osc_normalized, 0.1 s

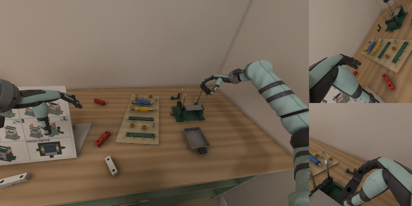R 581 -435 191, 5 55 -83, 100 -5 3, 70, tips 13 -2 105, 20 81 105, 5 80 105. L 440 171 242, 7 -4 -100, -86 50 -8, 81, tips 13 11 103, 21 -89 104, 5 -90 105. Base. Camera 173 -23 477, 75 -22 -63, -24 -97 4

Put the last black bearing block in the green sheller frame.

[0.001, 0.002, -0.009, 0.007, -0.001, 0.000, -0.36, 0.000, 0.000, 0.000, 0.000, 0.000, 0.000, 0.000, 0.000, 0.000, 0.000, 0.000, 0.000, 0.000, 0.000, 0.000, -1.00, 0.000, 0.000, 0.000, 0.000, 0.000, 0.000, 0.000, 0.000, 0.000, 0.000, 0.000, 0.000]
